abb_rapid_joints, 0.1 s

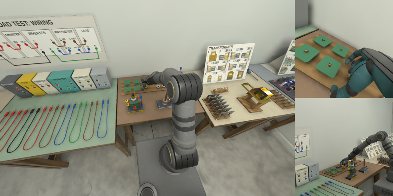R joints 1 26 4 105 55 18 -38, 569 96 48, 0 39 -92, 100 -2 -1, 39, tips 13 4 97, 13 75 98, 6 36 62. Torso joints 476. Base. Head -10 52. Camera 14 146 613, 61 -11 -79, -17 -99 0
MoveAbsJ [1.4,25.5,3.8,104.5,55.2,18.1,-38.0], vmax, fine, tool0;
g_MoveTo 38.9;
Set_thumb [12.7,3.9,97.3];
Set_index [12.7,74.7,98.0];
Set_middle [5.6,36.2,62.0];
Set_torso [476.1];
Set_base [0.0,0.0,0.0];
Set_head [-9.9,52.1];

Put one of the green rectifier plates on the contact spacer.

MoveAbsJ [-4.1,29.1,2.0,100.1,52.4,16.4,-32.0], vmax, fine, tool0;
g_MoveTo 38.8;
Set_thumb [12.2,3.5,97.4];
Set_index [12.7,74.8,97.6];
Set_middle [5.6,36.6,61.4];
Set_base [-0.2,0.0,0.0];
